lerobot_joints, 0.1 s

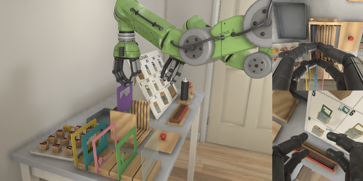R joints 18 -22 34 109 66 -130 97, 450 -236 180, 37 21 -91, 49 -87 0, 34, tips 18 -25 147, 18 25 147, -18 25 147, -18 -25 147. L joints -22 13 45 58 120 150 141, 539 4 212, 1 -4 -100, -100 1 -1, 0, tips 19 4 145, 18 -6 145, -18 -6 145, -18 5 145. Torso joints 805. Base. Camera 189 748 427, 37 -88 -29, -92 -39 1
{"right_j1.pos": 18.1, "right_j2.pos": -21.5, "right_j3.pos": 34.3, "right_j4.pos": 108.7, "right_j5.pos": 65.7, "right_j6.pos": -129.8, "right_j7.pos": 96.7, "right_grip.pos": 27, "right_thumb_x.pos": 18.4, "right_thumb_y.pos": -25.0, "right_thumb_z.pos": 146.7, "right_index_x.pos": 18.4, "right_index_y.pos": 25.0, "right_index_z.pos": 146.7, "right_middle_x.pos": -18.4, "right_middle_y.pos": 25.0, "right_middle_z.pos": 146.7, "right_ring_x.pos": -18.4, "right_ring_y.pos": -24.9, "right_ring_z.pos": 146.7, "left_j1.pos": -21.9, "left_j2.pos": 12.6, "left_j3.pos": 44.7, "left_j4.pos": 57.8, "left_j5.pos": 120.4, "left_j6.pos": 149.8, "left_j7.pos": 140.6, "left_grip.pos": 0, "left_thumb_x.pos": 18.5, "left_thumb_y.pos": 4.4, "left_thumb_z.pos": 145.2, "left_index_x.pos": 18.4, "left_index_y.pos": -6.3, "left_index_z.pos": 145.2, "left_middle_x.pos": -18.4, "left_middle_y.pos": -5.9, "left_middle_z.pos": 144.6, "left_ring_x.pos": -18.4, "left_ring_y.pos": 4.9, "left_ring_z.pos": 144.8, "t1.pos": 805.5, "forward.pos": 0.0, "left.pos": 0.0, "turn_left.pos": 0.0}

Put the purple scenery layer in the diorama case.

{"right_j1.pos": 18.1, "right_j2.pos": -21.5, "right_j3.pos": 34.4, "right_j4.pos": 108.7, "right_j5.pos": 65.8, "right_j6.pos": -129.9, "right_j7.pos": 96.8, "right_grip.pos": 27, "right_thumb_x.pos": 18.4, "right_thumb_y.pos": -25.4, "right_thumb_z.pos": 146.3, "right_index_x.pos": 18.4, "right_index_y.pos": 25.3, "right_index_z.pos": 146.8, "right_middle_x.pos": -18.4, "right_middle_y.pos": 25.3, "right_middle_z.pos": 146.8, "right_ring_x.pos": -18.4, "right_ring_y.pos": -25.3, "right_ring_z.pos": 146.8, "left_j1.pos": -23.4, "left_j2.pos": 15.1, "left_j3.pos": 35.6, "left_j4.pos": 59.9, "left_j5.pos": 124.6, "left_j6.pos": 141.7, "left_j7.pos": 147.7, "left_grip.pos": 0, "left_thumb_x.pos": 18.5, "left_thumb_y.pos": -27.6, "left_thumb_z.pos": 122.2, "left_index_x.pos": 18.4, "left_index_y.pos": 37.5, "left_index_z.pos": 106.4, "left_middle_x.pos": -18.4, "left_middle_y.pos": 36.8, "left_middle_z.pos": 109.7, "left_ring_x.pos": -18.4, "left_ring_y.pos": -37.4, "left_ring_z.pos": 109.5, "t1.pos": 805.4, "forward.pos": 0.2, "left.pos": -0.1, "turn_left.pos": 0.0}
